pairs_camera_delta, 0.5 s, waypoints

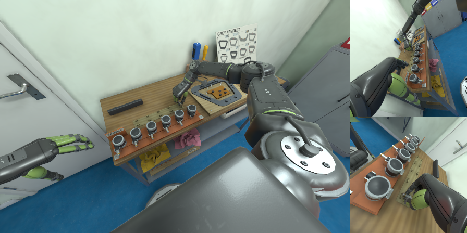R 32 -82 724, 1 63 78, -87 39 -30, 0, tips 15 36 124, 16 56 125, 6 44 71, -10 40 63, -21 40 57. L -304 134 352, 20 40 89, -61 77 -21, 96, tips 15 12 123, 21 -106 124, 4 -106 125, -13 -107 122, -28 -104 102. Base. Head -30 52. Camera 557, 0 -61 -79

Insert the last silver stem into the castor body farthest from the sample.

R: position x=+22 y=-22 z=-84 thumb thumb_x=+1 thumb_y=+12 thumb_z=-4 index index_x=+2 index_y=-11 index_z=-4 middle middle_x=+0 middle_y=+0 middle_z=-5 ring ring_x=+0 ring_y=+0 ring_z=-5 little little_x=+0 little_y=+0 little_z=-3 | L: position x=+0 y=+0 z=+0 | base forward=+0 left=+0 turn_left=+0.0
